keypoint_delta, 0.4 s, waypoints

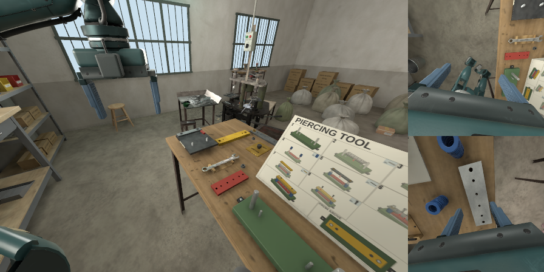R 736 421 153, -1 100 1, 81 0 58, 62. L -171 116 301, 0 100 1, 97 0 24, 110. Base. Camera 477, 0 53 85, 100 0 0

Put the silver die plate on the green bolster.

R501516505 B500500500
